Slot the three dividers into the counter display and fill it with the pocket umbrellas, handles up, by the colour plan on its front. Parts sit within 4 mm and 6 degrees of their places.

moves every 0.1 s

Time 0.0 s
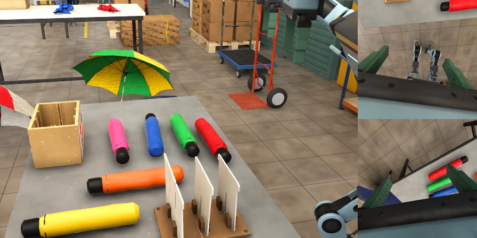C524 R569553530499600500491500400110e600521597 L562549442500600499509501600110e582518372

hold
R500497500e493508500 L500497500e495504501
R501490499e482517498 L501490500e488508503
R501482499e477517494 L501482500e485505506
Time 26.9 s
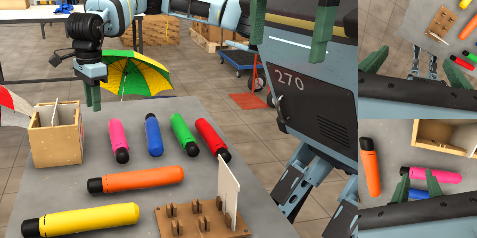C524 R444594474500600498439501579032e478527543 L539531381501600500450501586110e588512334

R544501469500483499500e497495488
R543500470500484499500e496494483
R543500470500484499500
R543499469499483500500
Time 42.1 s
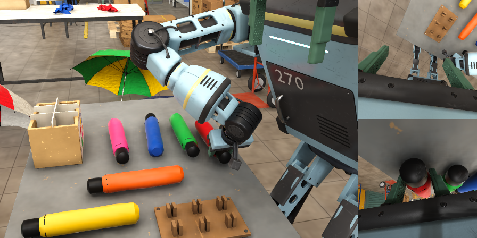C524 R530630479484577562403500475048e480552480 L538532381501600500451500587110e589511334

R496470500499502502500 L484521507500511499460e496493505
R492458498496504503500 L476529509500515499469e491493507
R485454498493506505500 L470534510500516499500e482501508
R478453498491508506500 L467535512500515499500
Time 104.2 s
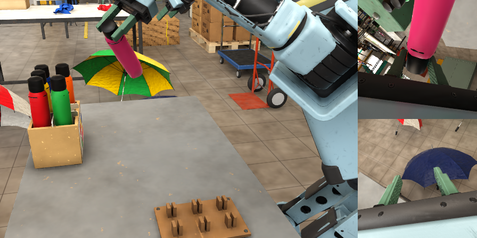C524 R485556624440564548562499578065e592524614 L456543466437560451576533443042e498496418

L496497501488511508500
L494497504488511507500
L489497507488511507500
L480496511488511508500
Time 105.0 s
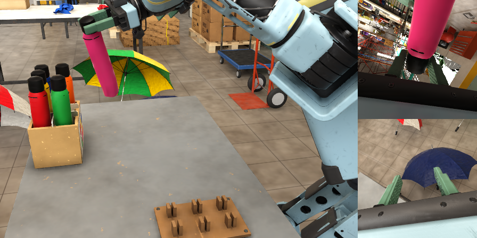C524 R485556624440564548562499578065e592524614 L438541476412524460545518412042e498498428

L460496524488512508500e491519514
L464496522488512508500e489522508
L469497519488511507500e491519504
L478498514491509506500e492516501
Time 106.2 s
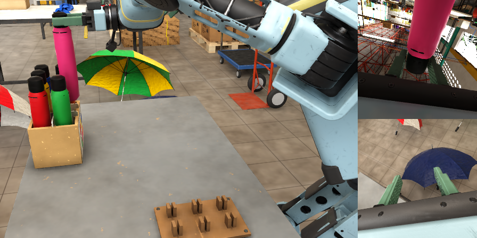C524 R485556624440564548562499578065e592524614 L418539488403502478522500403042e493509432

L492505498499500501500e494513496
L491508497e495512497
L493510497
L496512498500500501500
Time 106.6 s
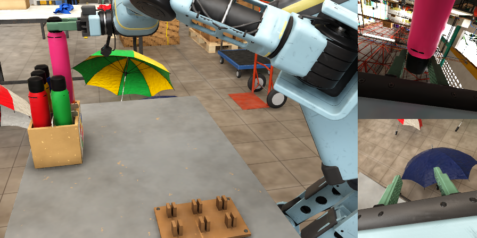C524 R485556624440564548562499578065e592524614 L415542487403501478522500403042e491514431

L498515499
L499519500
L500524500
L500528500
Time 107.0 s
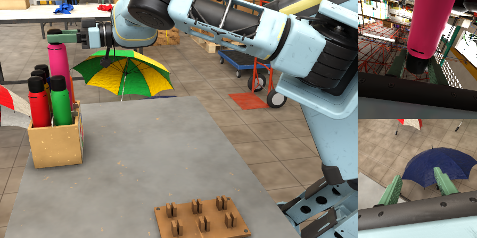C524 R485556624440564548562499578065e592524614 L414551487403500478522500403042e489519433

Re500500500 L500534500e494526502
L501537500e494530500
L500538499e496527504
L500533500
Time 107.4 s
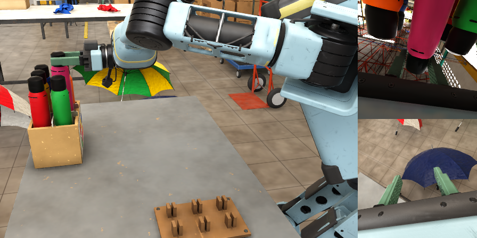C524 R485556624440564548562499578065e592524614 L414567487403500477523500403042e487530434

L501528501
L500519500
L500513500
L500508500500500500510
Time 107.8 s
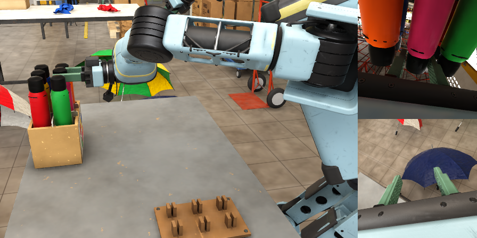C524 R485556624440564548562499578065e592524614 L414577487403500478522500403042e487537436

L500503500500500500506
hold
hold
hold
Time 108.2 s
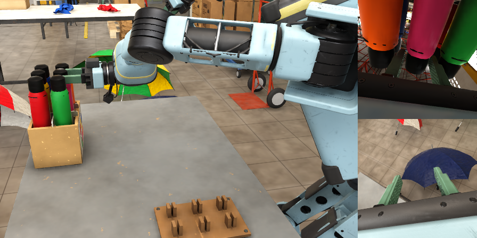C524 R485556624440564548562499578065e592524614 L414577487403500478522500403048e487537436

hold
hold
hold
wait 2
L500494500
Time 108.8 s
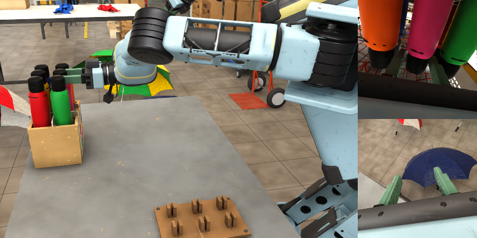C524 R485556624440564548562499578065e592524614 L414577487403500478522500403048e487537436

L500487500
L501474500
L502465501
L508459502e503471494
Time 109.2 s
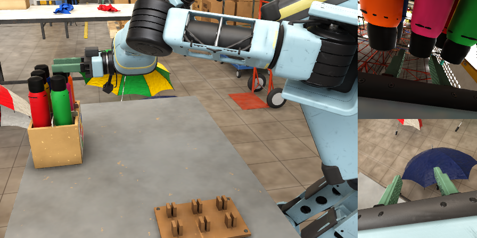C524 R485556624440564548562499578065e592524614 L414567487403500478522500403048e487531434

L516460503500500500540
L526468506500500500540
L534480508500500500538
L540489510
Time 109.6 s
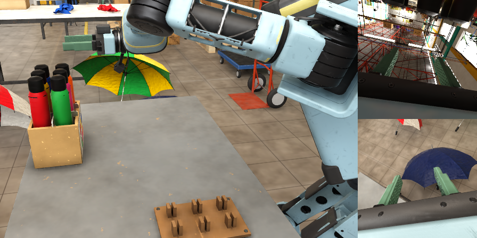C524 R485556624440564548562499578065e592524614 L425553490402500478522500402081e489521432

L543497510
L540500510
L533500508e504495511
L523501506
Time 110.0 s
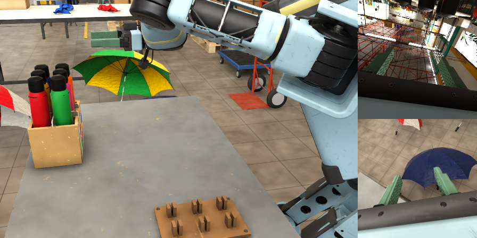C524 R485556624440564548562499578065e592524614 L442552494402500478522500402090e490519436

L513501503
L506501501
hold
hold
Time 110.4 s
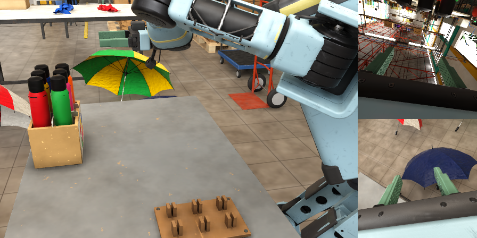C524 R485556624440564548562499578065e592524614 L446552494402500478522500402090e491518437

hold
hold
hold
hold
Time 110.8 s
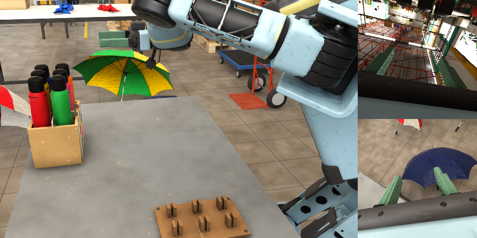C524 R485556624440564548562499578065e592524614 L446552494402500478522500402090e491518438

hold
hold
hold
hold
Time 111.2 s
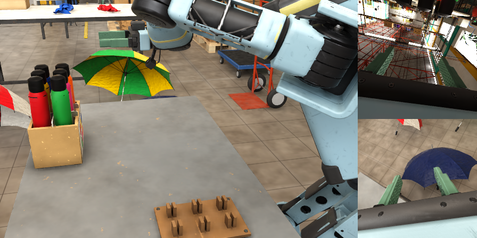C524 R485556624440564548562499578065e592524614 L446552494402500478522500402090e491518438

done
